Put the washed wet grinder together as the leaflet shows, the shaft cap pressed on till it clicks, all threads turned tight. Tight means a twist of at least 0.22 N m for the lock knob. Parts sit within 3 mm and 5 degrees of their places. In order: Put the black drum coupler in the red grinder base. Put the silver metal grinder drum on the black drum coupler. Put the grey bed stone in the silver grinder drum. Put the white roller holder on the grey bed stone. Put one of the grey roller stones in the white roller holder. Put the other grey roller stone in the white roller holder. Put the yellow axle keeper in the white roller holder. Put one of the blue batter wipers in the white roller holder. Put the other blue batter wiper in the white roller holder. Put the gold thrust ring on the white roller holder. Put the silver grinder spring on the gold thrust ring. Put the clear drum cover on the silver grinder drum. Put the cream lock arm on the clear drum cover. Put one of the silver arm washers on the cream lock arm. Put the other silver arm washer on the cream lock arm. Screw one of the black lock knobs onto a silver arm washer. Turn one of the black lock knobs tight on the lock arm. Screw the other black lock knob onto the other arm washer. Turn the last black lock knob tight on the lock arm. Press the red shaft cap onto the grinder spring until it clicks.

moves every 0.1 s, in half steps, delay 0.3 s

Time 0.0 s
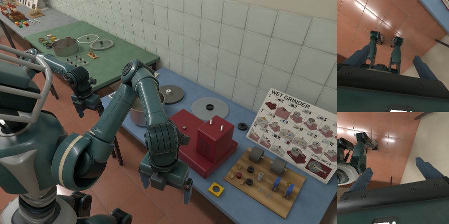C540 R494644331501600500592499460110e473594403 L413664430500600499591500460110e351612472

hold
R500506500 L500506500
R500518500e500518500 L500518500e500518500
R500532500e500534500 L500532500e500534500
R500534500e498538500 L500536500e500538500
R500524500e498528500 L500524500e500526500
L500510500
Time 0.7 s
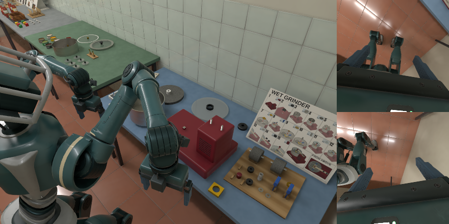C540 R494647331501600500592500460110e473596403 L413667430500600499591500460110e351614472

R500502500
hold
hold
hold
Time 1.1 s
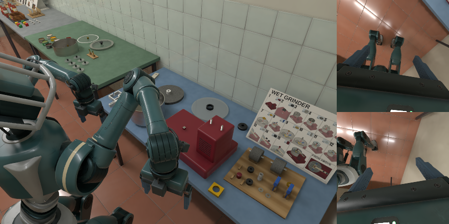C540 R494651331501600500592499460110e473602403 L413671431500600499591500460110e351620472

hold
L498500498498500500500
L498502496496498502500
L497502492492496501500e496500502
L495502488486492503500e494500502
L493502481482490505500e492502503
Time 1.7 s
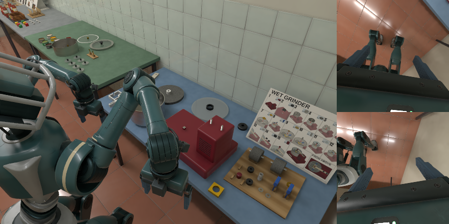C540 R494652331501600500592499460110e473602403 L413671430500600498592500460110e351620472

L494502477478488504500e490504505
L494500475474486504500e485506507
L494496471469482506500e483506507
L497492468465480507500e485508507
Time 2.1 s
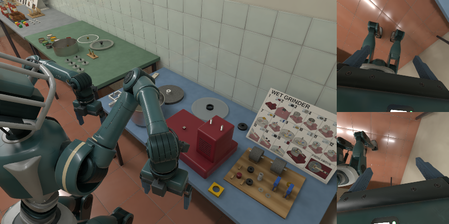C540 R494652331501600500592499460110e473602403 L412671427498599487594498465110e349620472

L499486466461476509500e481508509
L501482466457472509500e477510510
L507474466453468508500e475512510
L515466469449466510500e475512510
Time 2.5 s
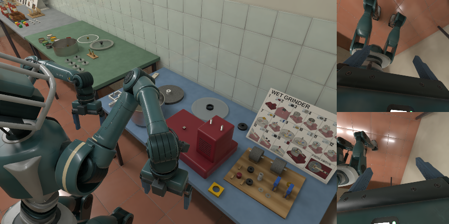C540 R494651331501600500592499460110e473602403 L411670420497593464598495480110e346621473

L520458476447462512500e473512510
L527448484445456514500e471514510
L536442497441452515500e469516510
L545438512439450515500e467516509
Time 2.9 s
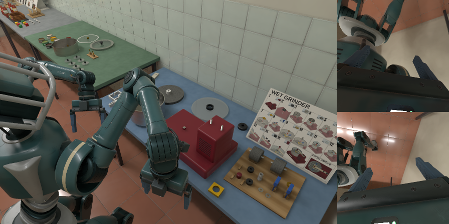C540 R494651331501600500592499460110e473602403 L413664414504575434600499505110e341623475

L554434528436446517500e465516509
L558434549436442519500e463516507
L560438573434440521500e461518507
L560444597430438524500e463518505
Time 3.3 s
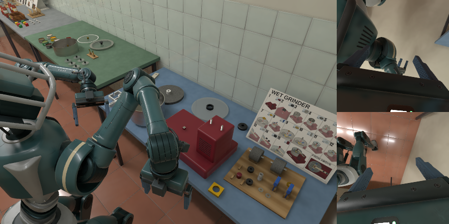C540 R494651331501600500592499460110e473602403 L422651415527542413591519537110e335626477

L559454619428436526500e461520505
L553470641426436528500e462518503
L541490660426434528500e460522503
L528512675423434530500e458520501
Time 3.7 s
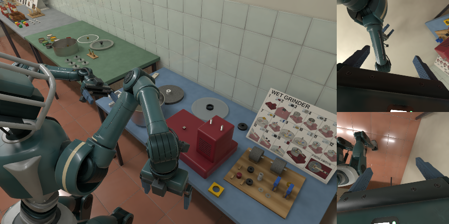C540 R494652331501600500592499460110e473602403 L434639432562506421563556554110e327629479

L509534683419436532500e458518499
L493554692417434533500e458524499
L472576698411430535500e456524496
L457582685413430535500e462530497
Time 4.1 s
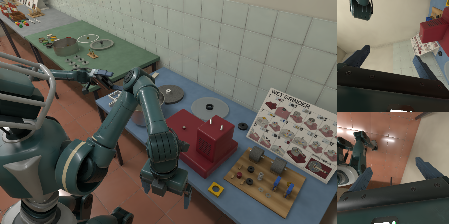C540 R494652331501600500592499460110e473601403 L441638467592489462525592532110e319633479

L454570651423438530500
L454548621434446525500e478532498
L450536602442450521500e486528499
L442526592446450518500
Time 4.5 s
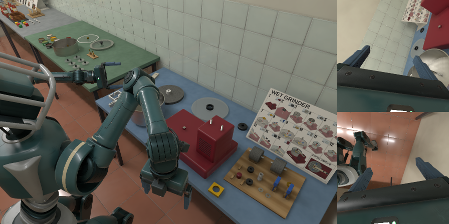C540 R494651331501600500592499460110e473602403 L434654507599505514499597474110e310638478

L431530587449448516500e490522499
L423534580450448518500e490510497
L418540572452450522500e500498500
L415540559454452524500
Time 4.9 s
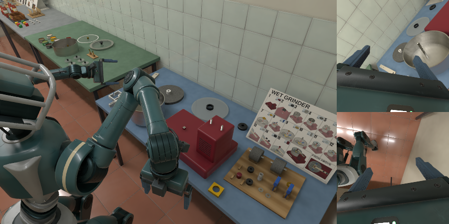C540 R494651331501600500592499460110e473602403 L422662528585531542504576435110e306644478

L412536545454454528500
L409532533455456531500e514464501
L412520519457460531500e516454499
L413508507460462529500e514454497
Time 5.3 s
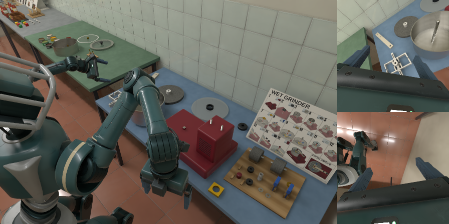C540 R494651331501600500592499460110e473602403 L403671542560560553522551417110e305644477

L416496495460466525500e512456495
L421488488462468523500e511460493
L427480480466470519500e510464495
L436474477470474518500e509464493
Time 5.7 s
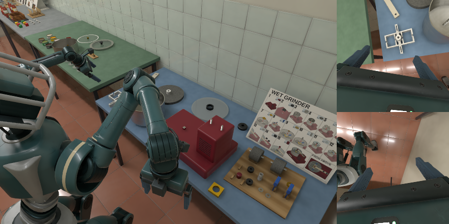C540 R494651331501600500592499460110e473601403 L384674545531585543539529413110e307636477

L442470473473478516500e509464493
L450468472473480514500e509468491
L456466472475482510500e509472493
L464468475479484508500e507478493
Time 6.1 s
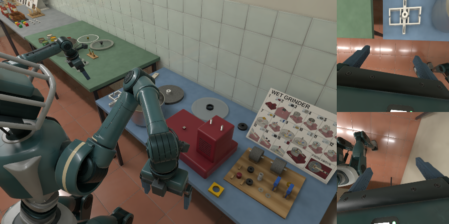C540 R494652331501600500592499460110e473602403 L369669540512596525554514417110e309628476

L470470478483486509500e505482492
L474474480485488507500e504484494
L479478482488492505500e502486494
L485484487492494503500e502490496
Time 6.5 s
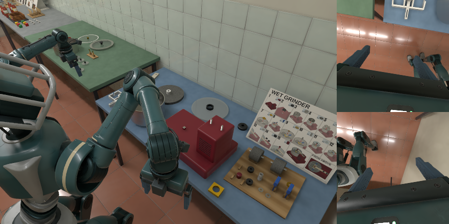C540 R494652331501600500592499460110e473602403 L361662534504600509564504423110e310622474

L491490491494496502500e502492498
L494494496
hold
hold
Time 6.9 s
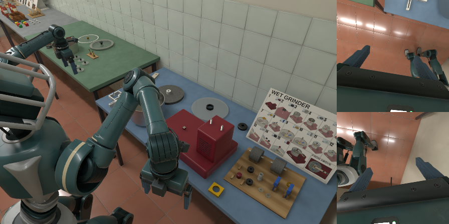C540 R494652331501600500592499460110e473602403 L357658531500600501568501427110e311619473

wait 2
R500502498
R502506494498500498500
R505508488496498496500e512512501
R505510484494496496500e518520501
R508512481493498493500e520522502
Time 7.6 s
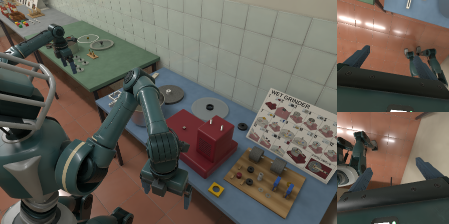C540 R494652331501600500592499460110e473602403 L356657530500600500569500427110e311619473

R508514475491498493500e522520500
R507514468487496491500e526526500
R507514462483496491500e528532500
R509512457479498490500e530538500
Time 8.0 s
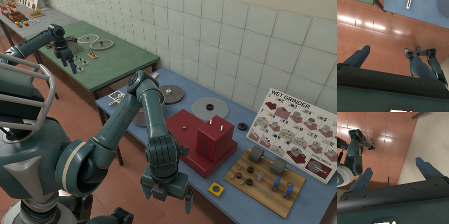C540 R495654328504600496592494461110e476605403 L356657530500600500569500427110e311619473

R508508448473500488500e528540500
R509498439465502485500e526542502
R511488437459506485500e522546506
R515476437457510483500
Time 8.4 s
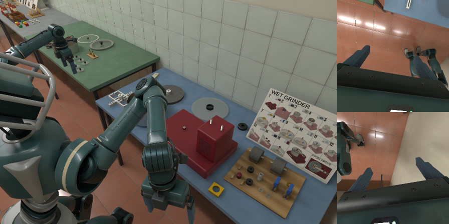C540 R497657320511598484592484465110e482611403 L356657530500600500569500427110e311619473

R517466443455512480500
R518456449456514478500e500538520
R520448455456516476500e496536524
R519440461454518472500e492538525
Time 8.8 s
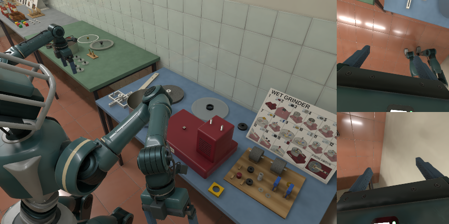C540 R500655307521588458588463468110e487620404 L356657530500600500569500427110e311619473

R517432469454518468500e488536527
R514424477453518464500e486540527
R511418485453518462500e486544527
R507414493453516458500e486544525
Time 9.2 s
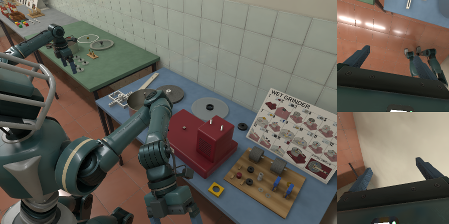C540 R504644297529564429575439475110e487628408 L356657530500600500569500427110e311619473

R498412502451516456500e484546523
R489414509453516456500e482542523
R485422515455514462500e485540517
R479434514456514470500e485528515
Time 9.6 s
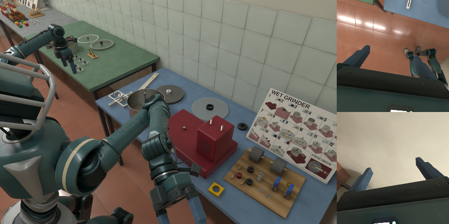C540 R506626293532528409551414492110e484637414 L356657530500600500569500427110e311619473

R477450510461518481500e487514513
R477466506466522493500e487498509
R482478503467524505500e491484507
R486488503471526516500e494476502
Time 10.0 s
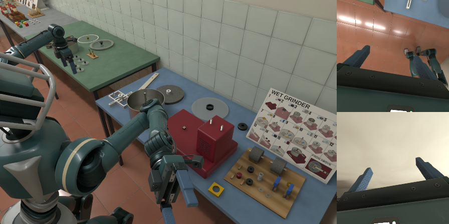C540 R503610296524488404525405518110e480644418 L356657530500600500569500427110e311619473

R489492507472528520500e494470502
R495492516472528520500e494468500
R496486524469524514500e496470498
R493474536463520505500e498478498
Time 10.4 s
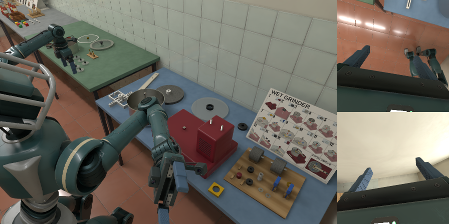C540 R499605297508465407531412535110e478642419 L356657530500600500569500427110e311619473

R490462549456514493500e502490496
R485454565447508480500e506500494
R482452577440502473500e513512493
R481454589434496471500e515516493
